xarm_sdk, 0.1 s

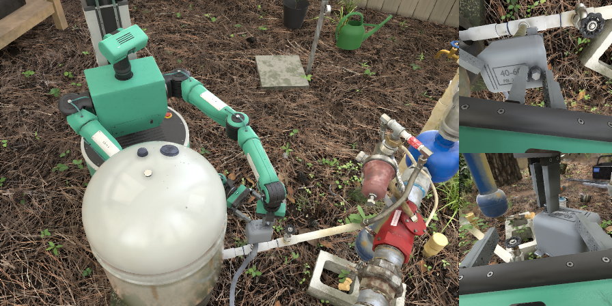R 748 347 399, 87 48 -7, 49 -87 2, 110. L 825 362 407, 2 0 -100, 53 85 1, 22. Camera 1463 -148 1731, -59 29 -75, 40 91 4
right.set_servo_cartesian([748.4, 347.2, 399.3, 160.3, -85.9, 48.9])
right.set_gripper_position(850)
left.set_servo_cartesian([824.8, 362.3, 407.2, 179.3, 1.1, 147.9])
left.set_gripper_position(170)

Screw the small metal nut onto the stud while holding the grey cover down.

right.set_servo_cartesian([748.6, 346.4, 392.5, 182.8, -85.0, 26.2])
left.set_servo_cartesian([825.0, 362.4, 406.5, 179.3, 1.1, 147.9])
left.set_gripper_position(0)
